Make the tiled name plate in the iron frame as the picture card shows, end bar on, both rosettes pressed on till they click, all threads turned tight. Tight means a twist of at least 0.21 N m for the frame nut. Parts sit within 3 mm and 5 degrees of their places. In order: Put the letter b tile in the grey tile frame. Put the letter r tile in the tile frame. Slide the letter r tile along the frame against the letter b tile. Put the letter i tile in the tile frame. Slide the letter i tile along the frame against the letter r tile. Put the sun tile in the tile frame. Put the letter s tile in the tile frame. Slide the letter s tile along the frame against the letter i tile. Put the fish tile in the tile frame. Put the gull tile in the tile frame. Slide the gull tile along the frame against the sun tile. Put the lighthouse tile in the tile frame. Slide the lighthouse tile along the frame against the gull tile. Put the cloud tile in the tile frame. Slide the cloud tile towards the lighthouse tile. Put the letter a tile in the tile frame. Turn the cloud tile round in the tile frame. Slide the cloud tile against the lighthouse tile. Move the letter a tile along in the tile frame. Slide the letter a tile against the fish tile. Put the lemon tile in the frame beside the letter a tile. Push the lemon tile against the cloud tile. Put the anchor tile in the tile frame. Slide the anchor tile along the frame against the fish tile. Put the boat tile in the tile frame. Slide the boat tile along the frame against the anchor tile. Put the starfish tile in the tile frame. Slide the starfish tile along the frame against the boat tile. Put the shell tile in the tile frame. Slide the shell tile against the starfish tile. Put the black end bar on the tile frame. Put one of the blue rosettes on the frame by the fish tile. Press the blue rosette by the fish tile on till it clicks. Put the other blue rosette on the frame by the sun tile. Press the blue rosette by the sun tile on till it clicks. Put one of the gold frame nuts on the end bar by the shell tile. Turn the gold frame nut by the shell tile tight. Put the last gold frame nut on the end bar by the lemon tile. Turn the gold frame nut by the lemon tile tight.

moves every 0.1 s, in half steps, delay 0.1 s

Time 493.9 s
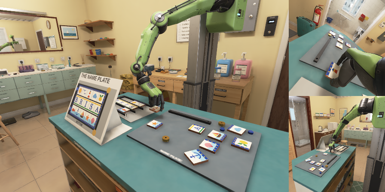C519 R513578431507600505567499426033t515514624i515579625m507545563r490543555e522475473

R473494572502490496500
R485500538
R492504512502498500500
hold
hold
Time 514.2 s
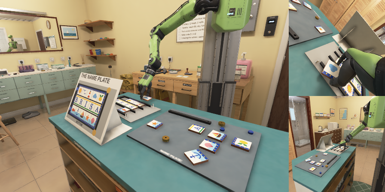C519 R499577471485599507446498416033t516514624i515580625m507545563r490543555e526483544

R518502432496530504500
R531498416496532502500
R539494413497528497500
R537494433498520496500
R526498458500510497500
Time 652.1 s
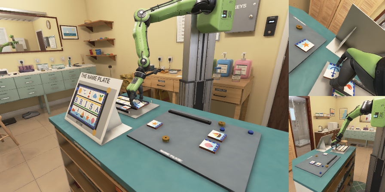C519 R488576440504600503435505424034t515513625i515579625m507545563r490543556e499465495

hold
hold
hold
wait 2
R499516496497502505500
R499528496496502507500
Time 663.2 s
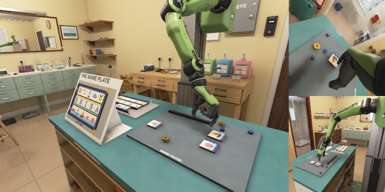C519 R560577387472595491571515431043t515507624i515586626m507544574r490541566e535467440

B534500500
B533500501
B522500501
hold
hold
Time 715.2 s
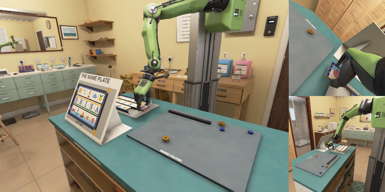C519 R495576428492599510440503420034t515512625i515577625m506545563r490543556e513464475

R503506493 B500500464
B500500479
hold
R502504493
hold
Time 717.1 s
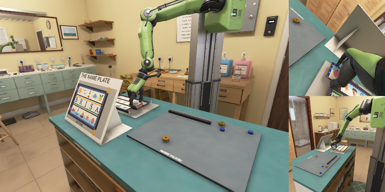C519 R487577440492599510434502425034t514512624i515577625m506545562r490543555e509466490

R508540493496498501500
R506532492
R502524493
R501520496497500499500
R499512498
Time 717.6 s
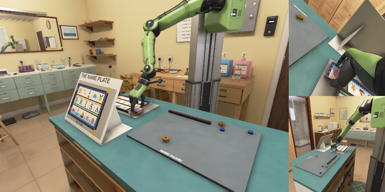C519 R489585439491599507435500424034t515512624i515577625m506545562r490543555e514480498

hold
Rt500509499
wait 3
R498502501
R498500501
hold
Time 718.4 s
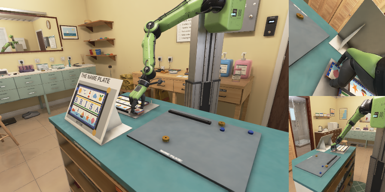C519 R488586439492599507435500424034t515512624i515577625m506545562r490543555e515481498

hold
hold
R500508500
R501514502
R503514501499500498500
R502512499
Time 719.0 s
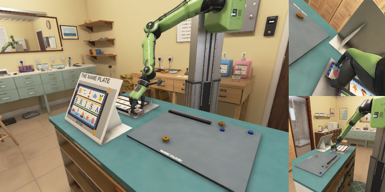C519 R488587439492599507435500424034t515512624i515577625m506545562r490543555e515482499

hold
hold
hold
Rt500505500i501495500
Rt500499500i500499500
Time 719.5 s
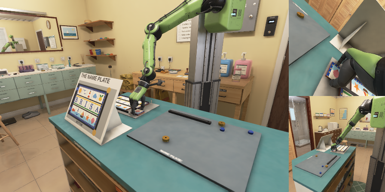C519 R489588439493600506435500424034t515512624i515577625m506545562r490543555e516483499

Rt500498500i500501500
Rt500497500i500503500
Rt500497500i500504500
Rt500496500i500507500m500499503r500499502
Rt500499500m500498507r500499505
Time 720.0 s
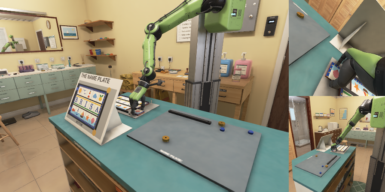C519 R489588439493600506435500424039t515509624i515580625m506545562r490543555e516483499

Rm500498507r500499506
Rm500499507r500499505
Rm500500505r500499505
R499498498r500498504
R499486496m500500502r500499503
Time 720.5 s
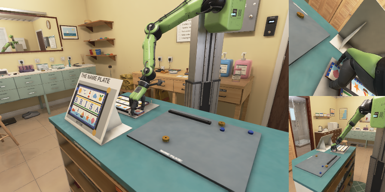C519 R489588439493600506435500424042t515508624i515586625m506543572r490542563e516483499

R506482498500496494500m500500501
R516486499497494484500r500500501
R528494502494494475500
R535498500492498467500
R539502498491502463500
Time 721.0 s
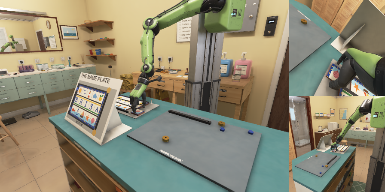C519 R492584439502600504437505422042t515508624i515586625m506543574r490540566e512476497

R539504498490510461500
R532510501491516463500
R518520505489520470500
R505524509490516476500
R491520511493508483500
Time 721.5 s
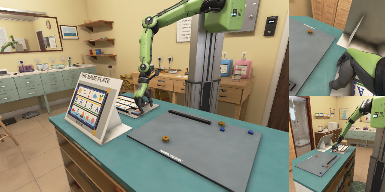C519 R502585440533594494434518427042t515508624i515586625m506543574r490540566e512475499

R482512510495502491500
R480508508499500496500
R481506508
R483508507
R487508506
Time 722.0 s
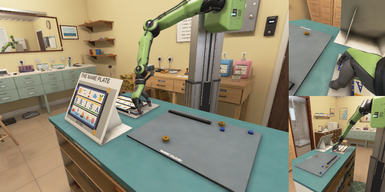C519 R499586443541591489433522429042t515508624i515586625m506543574r490540566e514478501

hold
Ri499497500
hold
Ri498496500
hold
Ri498495500
R497508499
R503508495500502500500i497495500
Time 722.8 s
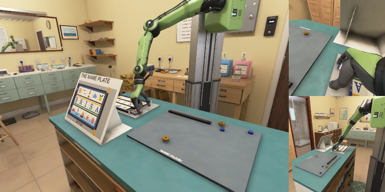C519 R498586444541591489434521428043t515508624i516588625m506543574r490540566e514478501

R508508491i497495500
R511508488499502498500
R507498487501500497500
R499482490505498494500i501500500
R493472492510496493500i502503500
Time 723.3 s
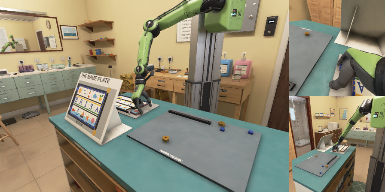C519 R500585442542590489433522429040t515508624i513583625m506543574r490540566e513478501

R498470492514494491500
R500476494511486495500
R495488497504474501500
R485496500499460509500
R480496502493448513500
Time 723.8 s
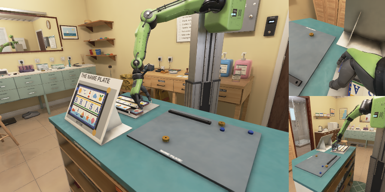C519 R500577442546589501442531424042t515508624i515585625m506543574r490540566e509466492

R475494501490440516500
R473492502488438516500
R473490502486438517500
R473488502486440517500
R473488502484440517500
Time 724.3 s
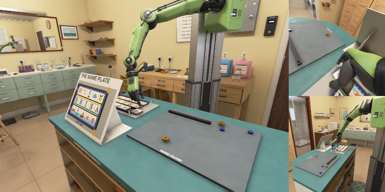C519 R493574443529595513484518403042t515508624i515585625m506543574r490540566e509467491

R471486503483440518500
R471484503481440519500
R471482501479440519500
R471480501479442519500
R473478500478446517500
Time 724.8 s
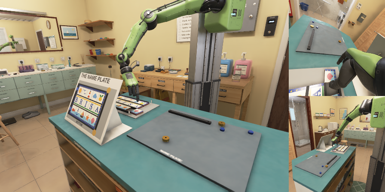C519 R486568444507600507536504407042t515508624i515585625m506543574r490540566e510467490

R477482501481456514500
R483490499486468510500
R489496499492482507500
hold
R497506497
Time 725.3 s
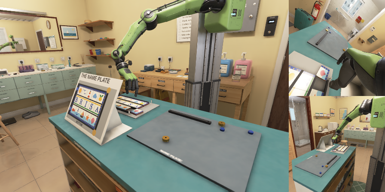C519 R481563444496600493565497424042t515508624i515585625m506543574r490540566e510467489

hold
hold
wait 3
R497516499e499508498
R496532499e499526498
R496550499e500540500
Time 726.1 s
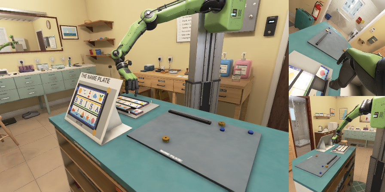C519 R481563444495600492565497424042t515508624i515585625m506543574r490540566e510468489

R495560497e500548500
R495562497e500548500
R495554497e499546498
R495540497e498538494
R495522497e498518494
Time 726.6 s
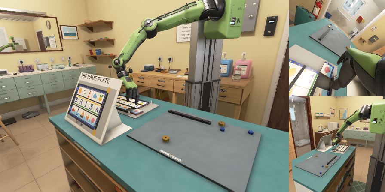C519 R481576444495600492565497424042t515508624i515585625m506543574r490540566e510480489

hold
hold
hold
hold
R501508497493486504500
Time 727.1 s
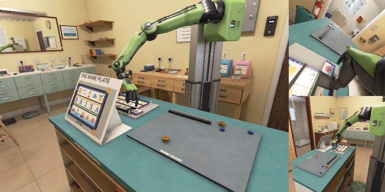C519 R481578444495600492565497424042t515508624i515585625m506543574r490540566e510482489

R505508496489476505500
R505508496491482505500
hold
R497506499
hold
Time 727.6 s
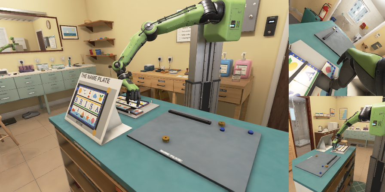C519 R482578443493599486573495432042t515508624i515585625m506543574r490540566e510483489

hold
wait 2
R508522493501502504500
R521538487504506505500
R525542486502508508500
R518538490500506506500
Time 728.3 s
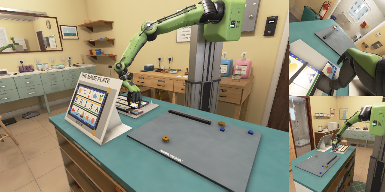C519 R485581443491599487572498431042t515508624i515585625m506543574r490540566e510483490

R509536495496504508500
R503534497492502509500
R499530498492500509500
R497524499494498506500
hold
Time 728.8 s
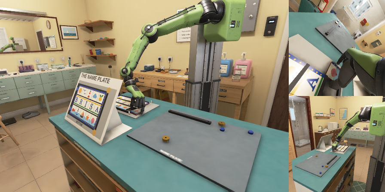C519 R487588442484597484570500429042t515508624i515585625m506543574r490540566e511486493

hold
Ri500501500
hold
hold
Rt500509500i500491500
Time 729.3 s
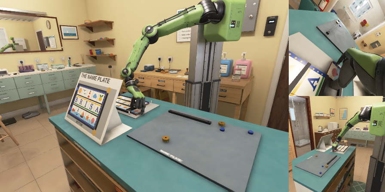C519 R488588442483597483570500429042t515507624i515586625m506543574r490540566e511487493

R495510497500500500500t500504500i500497500
Rt500508500i500493500m500500498r500500498
Rt501507500m500500497r500500497
Rm500500497
Ri501493500m500500497r500500497
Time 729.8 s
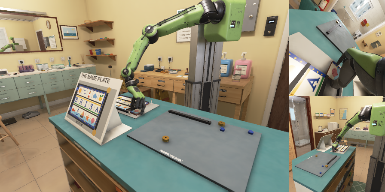C519 R488589441482597483571500429038t514511624i515585625m506543572r490540564e511487493

Rm500500497r500500497
hold
Rm500500497r500501497
R496510499
hold
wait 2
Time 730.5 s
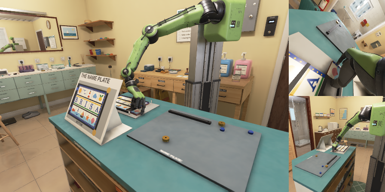C519 R488588441482597483571500429036t514513624i515584626m506543567r490541559e511487493

R496508499
R496508499502500499500
hold
Rm500501499
hold
Rt501503500i500493500m500501499r500501499
Rm500500498r500501498
Rm500500498
Rr500501498
R494506500m500501499
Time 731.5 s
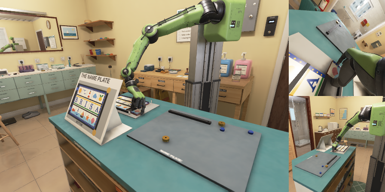C519 R488588441483597483571500429034t514515624i515584626m506544564r490542557e511487493

hold
hold
Rt501507499i501490499
R499508496
R502508493t500509499i501490499
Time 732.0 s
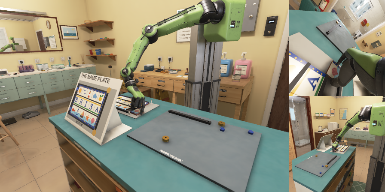C519 R487588442483597483571500429033t515515624i515581625m506545563r490543556e511486493

R505508490501500497500
R510508486t500509499i501492499
R512506484501500497500
R508496485503498495500
R500484492504494492500
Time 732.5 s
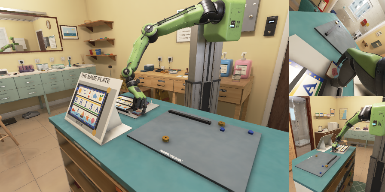C519 R490588439485598484570500429033t515515624i515580625m506545563r490543556e511486492

R494470495505490488500
R489460499504486486500
R486460502498480488500
R485466505492476494500
R489482505492484496500
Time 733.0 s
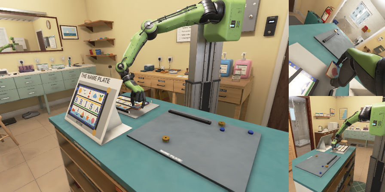C519 R489578439496599484579494439033t515515624i515580625m506545563r490543556e509481487

R494496502
R497504499500498500500
hold
hold
hold
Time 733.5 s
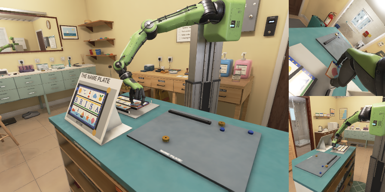C519 R488576440498598482582492443033t515515624i515580625m506545563r490543556e509481487

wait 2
R497526499502508506500
R497544499504516511500
R496550501502516514500
R496546501498510515500
R498542501493504513500
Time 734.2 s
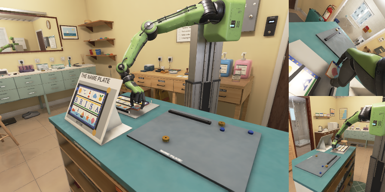C519 R488582440490598484577497437033t515515624i515580625m506545563r490543556e510482489

R500538500489502512500
R497530499490500507500
R497520497494500506500
R497512497t501510499i500492500m500500499
hold
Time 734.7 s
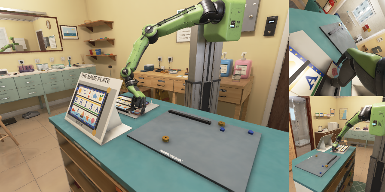C519 R488588440481596478576500435033t515515624i515580625m506545563r490543556e511487493

R497508499
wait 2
Rt501506500i501493500
Rt500502500i500498500
Rt500499500i500501500
Rt500498500i500502500
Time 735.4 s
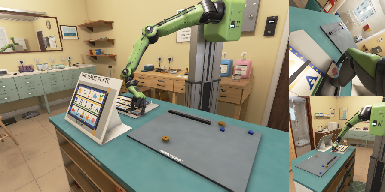C519 R488588440481596478576500435034t514515624i515582626m506545562r490543556e511487493

Rt500497500i500503500
Rt500495500i500504500
Rt501493500m500499505r500498504
Ri500501500m500498507r500499505
R497506497502500499500t501497500m500499508r500499505
R498502494511500503500m500500506r500499505
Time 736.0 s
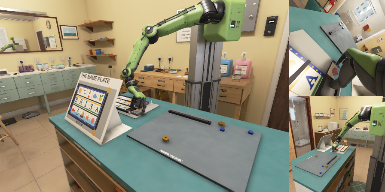C519 R488588440481596478576500435042t515508624i515586626m506544568r490542560e511487493

R500498492521500508500m500500505r500499505
R498498494523500512500t500501500r500499504
R495502497518498511500
R487504506509496510500
R480506510504496505500
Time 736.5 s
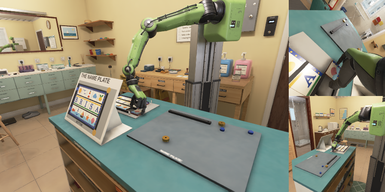C519 R488587441473596492576516437042t515508624i515586626m506543574r490540566e509479487

R481506512501498504500
R484508509
R490508503
hold
hold
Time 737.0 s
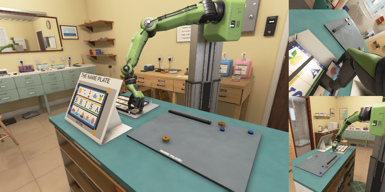C519 R484586443471595492576518438042t515508624i515586626m506543574r490540566e509478487

hold
R490508503
R484508509
R476508516499502503500
R471508521499504503500
R471508521499504503500
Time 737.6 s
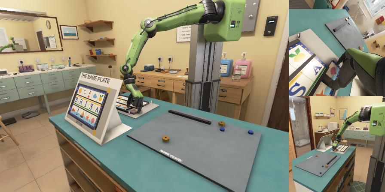C519 R482586445471595492576518438042t515508624i515586626m506543574r490540566e509479488

R472508519499504503500
R479508515
R485508511501502502500
R487506504i501499500
Ri501498500
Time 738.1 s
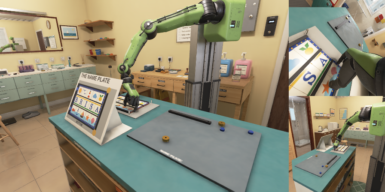C519 R477586450469595492574519435042t515508624i514587626m506543574r490540566e509481491

R496508499
R497508499
R499504496499498498500
R500496492501496496500i500497499
R498482492500494487500i500497499
R494468495500492481500i500499500
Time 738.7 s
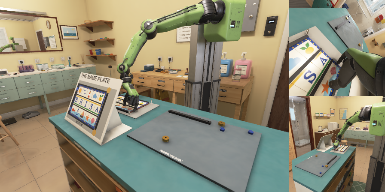C519 R476585450470595492575518436042t515508624i515586625m506543574r490540566e509480491

R493466498500494481500i500501500
R494472500500496485500
R496488499500498492500i500501500
R497500499
hold
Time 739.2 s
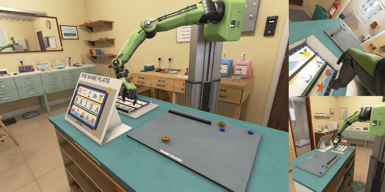C519 R476577450483598491579508440041t515508624i515585625m506543574r490540566e509479488

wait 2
Rt500499500i500501500m500500501
Rt500495501i502506501m499501512
Rt500488500i505510501m498514535
Rt500484499i506516499m499537546
Rt500485498i506511499m501558537
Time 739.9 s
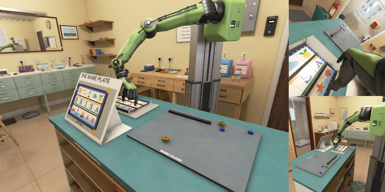C519 R476577450483598491579508440056t515500625i519594626m505548599r490540566e509479488

Ri504508499m502543518
Ri502504499m501527502
Rm500512499
Rm500507499
hold
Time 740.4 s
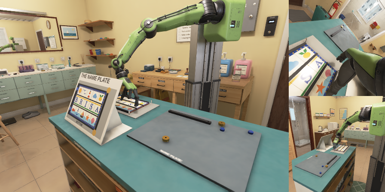C519 R476577450483598491579508440096t515488623i523602625m506605625r490540566e509479488

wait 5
R515506493502502493500t500508502i501500500m500497500
R536508489505506484500t500517502i501491500m500488500
R570510483512512471500t500516501m500488500
R599512482519518459500t500511500i500493499m500488500
R621510484525522452500t500509499i500493499m500488500
